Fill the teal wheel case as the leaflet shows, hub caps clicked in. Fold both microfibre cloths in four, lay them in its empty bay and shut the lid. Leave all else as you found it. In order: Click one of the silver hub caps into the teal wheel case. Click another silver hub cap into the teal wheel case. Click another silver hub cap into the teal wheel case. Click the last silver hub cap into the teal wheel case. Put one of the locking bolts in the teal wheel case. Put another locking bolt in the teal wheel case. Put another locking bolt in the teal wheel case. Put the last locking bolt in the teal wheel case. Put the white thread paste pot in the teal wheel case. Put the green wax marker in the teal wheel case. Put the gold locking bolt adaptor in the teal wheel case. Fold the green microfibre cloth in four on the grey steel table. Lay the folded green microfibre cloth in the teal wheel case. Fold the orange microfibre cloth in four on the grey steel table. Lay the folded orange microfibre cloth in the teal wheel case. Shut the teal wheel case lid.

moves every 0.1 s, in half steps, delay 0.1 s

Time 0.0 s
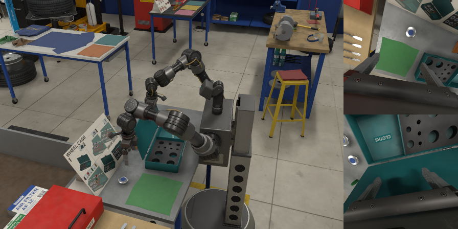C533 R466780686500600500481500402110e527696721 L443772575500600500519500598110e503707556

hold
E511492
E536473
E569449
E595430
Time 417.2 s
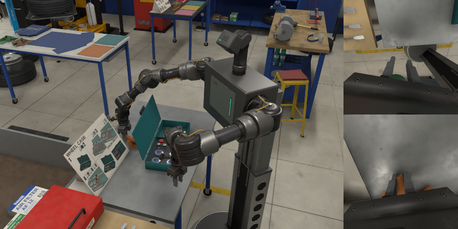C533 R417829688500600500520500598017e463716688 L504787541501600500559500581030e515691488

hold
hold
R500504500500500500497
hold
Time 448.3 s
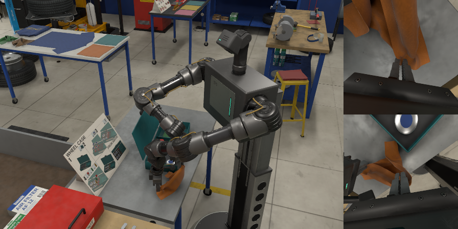C533 R508807589500600500572501570002e461709616 L477829572500600500503500400008e513726535

L501506494
L501506494
hold
L500504493
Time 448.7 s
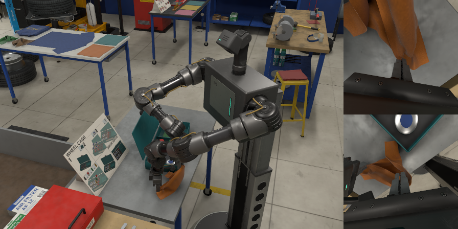C533 R508807589500600500572501570002e461709616 L477829571500600500503500400002e513726535

hold
L500506496
hold
hold
hold
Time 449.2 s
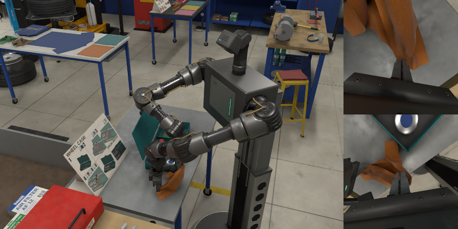C533 R508807589500600500572501570002e461709616 L477829570500600500503500400002e513726534

hold
L501504498
hold
hold
L501502498
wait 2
L498500499
L498494499
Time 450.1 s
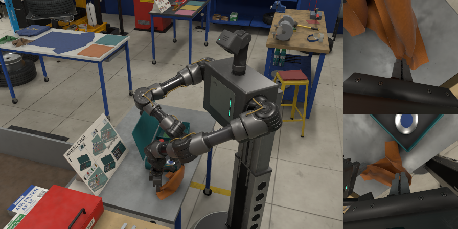C533 R507807589500600500572501570002e461709616 L477829570500600500503500400002e513726534

L500486500
L501474498
L500466500
L500464500
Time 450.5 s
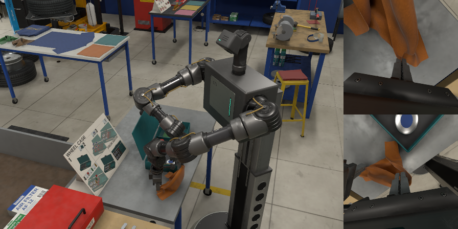C533 R507807589500600500572501570002e461709616 L477825570500600500503500400002e512725532

L500466500
L500478500
hold
hold
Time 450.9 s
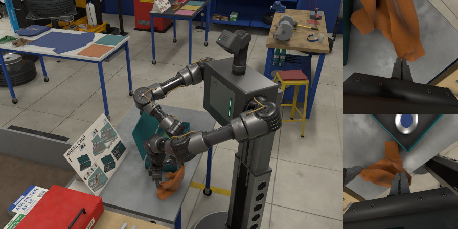C533 R507807589500600500572501570002e461709616 L477819570500600500503500400002e510721529

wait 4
R498492499500498500500 L498488496500496500500
R497484498500494500500 L492472493500492500500
R493476496500490500500 L487456490500488500500
R490470497500490500500 L486448488500486500500
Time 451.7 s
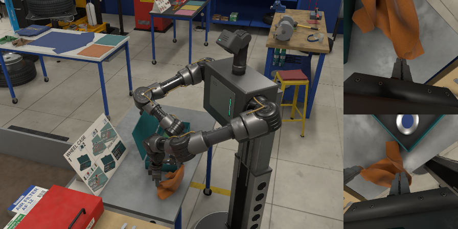C533 R507806589500600500570501571002e460708616 L476817569500600500506500400002e510719528

R490466497500488500500 L485444487500484500500
R490466497501488498500 L485444487501484498500
R489466496500488500500 L485444487501484498500
R487464495500486500500 L482442487500484500500e489456487
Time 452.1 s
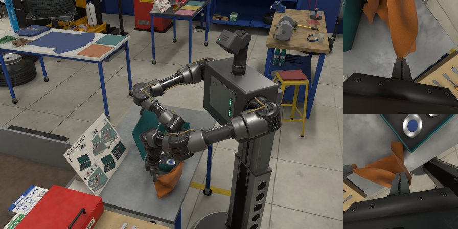C533 R505799588500600500564500577002e459702616 L473806567500600500517500401002e508713524

R488460493502482501500 L482444487500484500500e487448490
R486456492502480501500 L480442486500482500500e488444493
R484456491500478500500 L480446486500482500500e487440499
R483454490500476500500 L476444486500482500500e490432501
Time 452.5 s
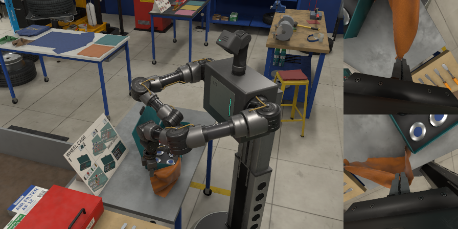C533 R502791587500600500555500584002e458694616 L469794564500600500528500404002e506703521

R480452491501476498500 L476446489501480498500e489434507
R478450490500476500500 L475444488501480498500e495442504
R480450491500476500500 L477446487500482500500
R481450489500476500500 L475444488500482500500
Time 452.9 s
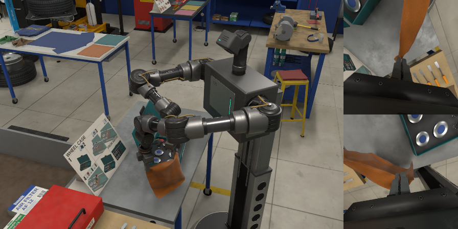C533 R498781585500600500540500592002e456684618 L464783562500600501541501409002e504690522

R483454490501478498500 L477448487498482499500e497456510
R483458490500480500500 L479452488500484500500e500458507
R487466495500484500500 L483464493500488500500e500470504
R493476496500488500500 L490474494500490500500
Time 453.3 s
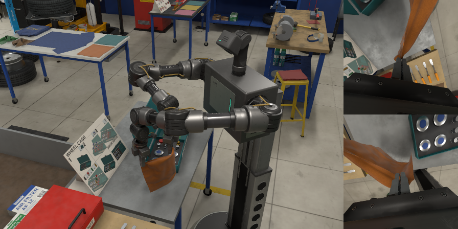C533 R494771583500600500525500597002e456675621 L459772559500600500552500415002e504681523

R497488498 L495486497
hold
hold
hold
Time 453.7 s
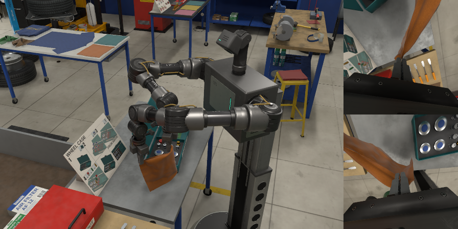C533 R493768582500600500520500598002e456671622 L458768558500600501556500417002e504679523

hold
hold
hold
hold
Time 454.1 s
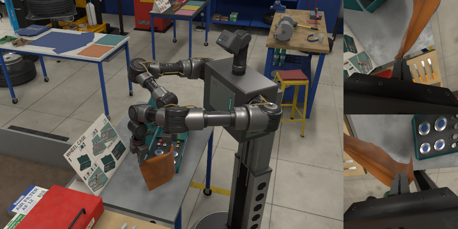C533 R493768582500600500520500598002e456671622 L458768558500600501556500417002e504679523

hold
hold
hold
hold
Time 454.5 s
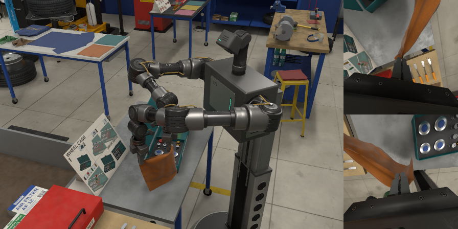C533 R493768582500600500520500598002e456672622 L458768558500600501556500417002e504679523

hold
hold
hold
hold
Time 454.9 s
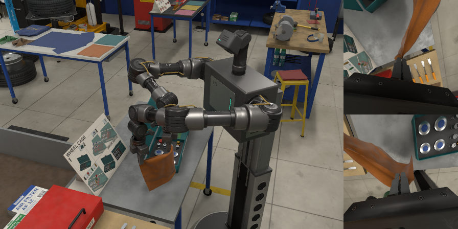C533 R493768582500600500520500598002e456672622 L458768558500600501556500417002e504679523

hold
hold
hold
hold
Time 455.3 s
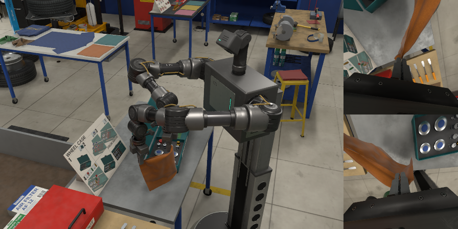C533 R493768582500600500520500598002e456672622 L458768558500600501556500417002e504679523

hold
hold
hold
hold
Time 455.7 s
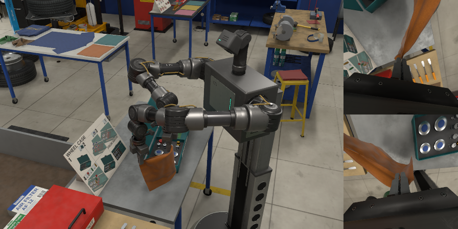C533 R493768582500600500520500598002e456672622 L458768558500600501556500417002e504679523

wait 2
R501498498500506500500 L498498499
R499498497500516500500
R498498499501528498500 L498500499
R498500499501536498500e499496502 L498500499
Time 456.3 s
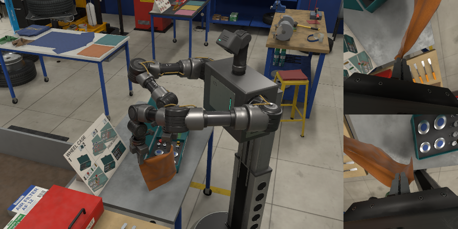C533 R493768582500600500525500597002e456671622 L458768558500600501556500417002e504679523

R497498498500538500500 L498500499
R497498498500538500500 L498500499
R498498496500538500500 L499500497
R497498498500538500500 L498500499
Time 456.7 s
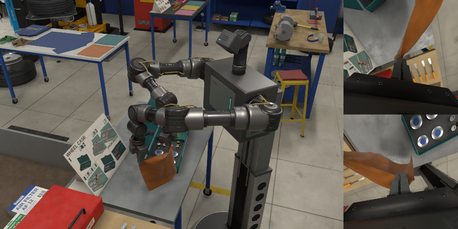C533 R492768582500600500549500587002e456671622 L457768558500600500556500417002e504679523

R497498498500540500500 L497500498
R497498498500540500500
R498498496500538500500 L498500499
R498498496500538500500
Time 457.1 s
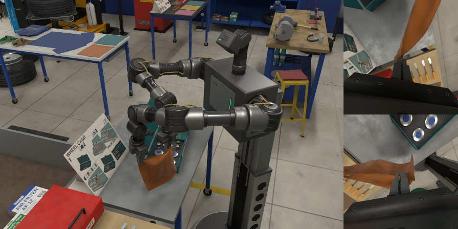C533 R491767581500600500572500570002e456672622 L457768558500600501556500417002e504679523

R498498496500538500500 L499500497
R497498498500538500500
R497498498500538500500e504494498 L497498498
R497498498500540500500
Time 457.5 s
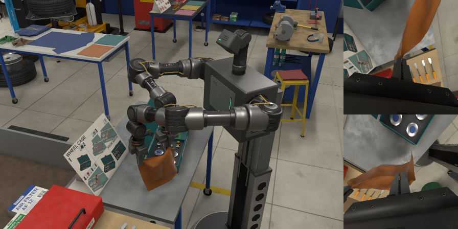C533 R491767581500600500588500548002e456672623 L457768557500600500556500417002e504679524

R497498498500540500500 L498500499
R497498498500538500500
R497498498500538500500 L498500499
R497498498500538500500
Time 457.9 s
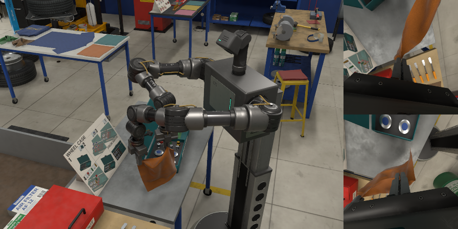C533 R490767580500600500598500521002e456672623 L456768557500600500556500417002e504679524

R497498498500538500500 L498500499
R497498498500538500500 L499500497
R498498496500536500500
R499498497500534500500 L498498499
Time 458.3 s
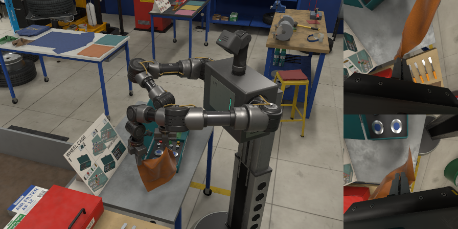C533 R489766580500600500600500494002e455672623 L456768557500600500556500417002e504679524

R499500497500526500500
R498500499500518500500 L500500500
R500500500500510500500
L500500500
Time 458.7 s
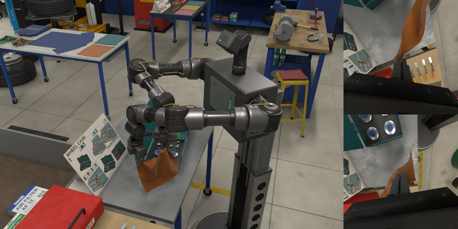C533 R489766579500600500597500475002e455673624 L455768557500600500556500417002e504679524

hold
hold
hold
L501500498
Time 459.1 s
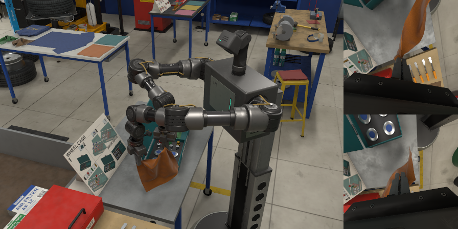C533 R489766579500600500596500473002e455673624 L455768557500600500556500417002e504679524

R499498497 L502500497 B500500498
R500498496 L503500495500498500500 B500500495
R501500494 L503500495 B500500492
R501500494500498500500 L502500492500498500500 B500500489
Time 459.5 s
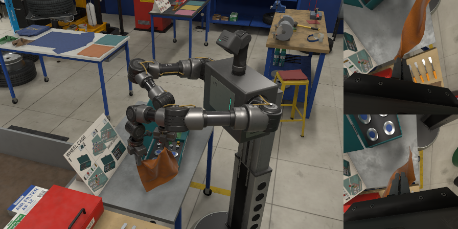C533 R489766579500600500596500473002e456673624 L455768557500600500556500417002e503679524

R502500492500496500500 L502500488500496500500 B500500487
R504500489500496500500 L505498482 B500500484
R504500484500496500500 L510500478500496500500 B500500482
R504500479500496500500 L509500473500494500500 B500500480
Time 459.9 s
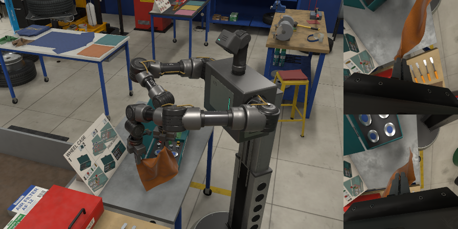C533 R488766581500600500596500472002e457673627 L454768559500600501555500417002e501679524

R505500478500494500500 L511500470500492500500 B500500479
R505500476500492500500e510492474 L509498467500492500500 B500500478
R506498474500492500500e512492470 L512498464500492500500 B500500477
R507498470500492500500 L513500460500492500500 B500500476
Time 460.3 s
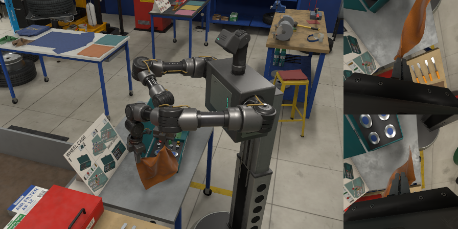C533 R488766583500600500595500470002e460673631 L454768561500600501553501416002e497679522

R507500468500492500500 L513500458500492500500 B500500476
R506502468500492500500 L513500458500492500500 B500500477
R508500469500492500500 L514498458500492500500 B500500478
R507498469498490499500 L513500458498490499500 B500500478
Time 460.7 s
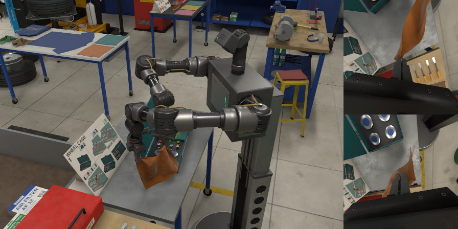C533 R488766584500600501595500469002e464672633 L453768562500600501552501415002e492679519

R506498470498492499500 L512500460498490499500 B500500479
R505500472500492500500 L512500462501492498500 B500500481
R506500473500492500500 L513500464501492498500 B500500483
R506500473500492500500 L511500464500492500500 B500500485
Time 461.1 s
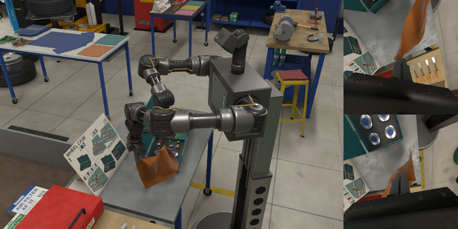C533 R488766584501600500595500469002e468673635 L454768562500600500553500415002e489679517

R505500474500494500500 L509500467500494500500 B500500487
R504500478500494500500 L510500472500494500500 B500500490
R505498483 L508500477500494500500 B500500493
R503498486500496500500 L507498481500496500500 B500500496
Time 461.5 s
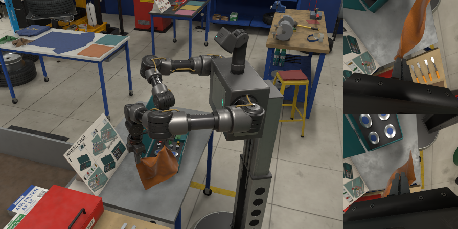C533 R488766582501600500596500470002e471673635 L454768560500600500554500416002e487679514

R503500488 L506498485
R502500490500498502500 L505500487500498500500
R502500492 L502500490
R501500496500498500500 L501500494500498500500
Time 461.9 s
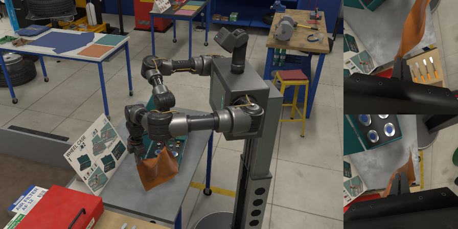C533 R488766580500600500596500472002e472673633 L455768558500600500555500416002e487679511

hold
hold
hold
hold
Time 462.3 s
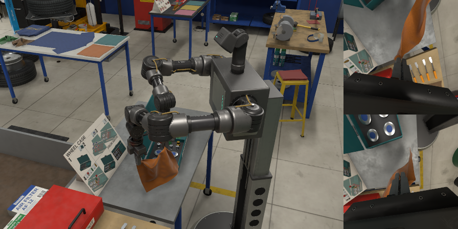C533 R489766580500600500596500473002e472673633 L455768557500600500556500417002e487679510

hold
hold
hold
hold
